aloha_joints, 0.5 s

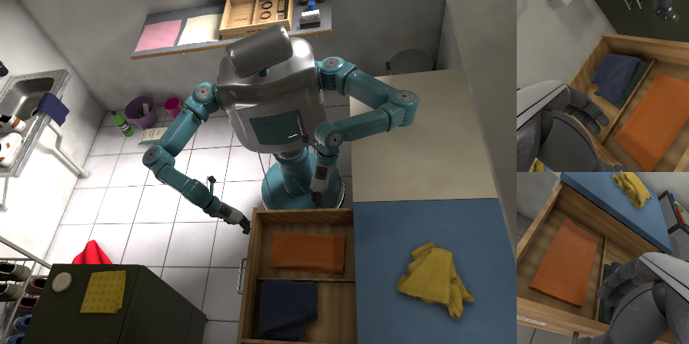R joints 87 45 -67 96 88 -73 -14, 558 -173 904, -5 -9 -100, 48 87 -10, 53, tips 15 13 124, 22 81 125, 4 81 125. L joints 105 44 -74 111 79 -84 41, 522 145 988, -14 6 -99, -89 43 15, 54, tips 15 -13 124, 21 -81 125, 4 -81 125. Torso joints 205. Base. Camera 1227 186 2121, -58 -18 -79, 2 97 -24
[1.830, 0.762, -1.293, 1.929, 1.380, -1.468, 0.714, 0.56, 0.015, -0.013, 0.124, 0.021, -0.081, 0.125, 0.004, -0.081, 0.125, 1.523, 0.788, -1.164, 1.674, 1.531, -1.266, -0.251, 0.56, 0.015, 0.013, 0.124, 0.022, 0.081, 0.125, 0.004, 0.081, 0.125, 0.205, 0.000, 0.000, 0.000]

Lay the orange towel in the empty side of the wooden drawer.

[1.828, 0.762, -1.294, 1.929, 1.378, -1.467, 0.714, 0.56, 0.015, -0.013, 0.124, 0.021, -0.081, 0.125, 0.005, -0.080, 0.125, 1.595, 0.873, -1.169, 1.860, 1.479, -1.302, 0.067, 0.56, 0.015, 0.012, 0.124, 0.022, 0.081, 0.125, 0.004, 0.081, 0.125, 0.205, 0.000, 0.000, 0.000]
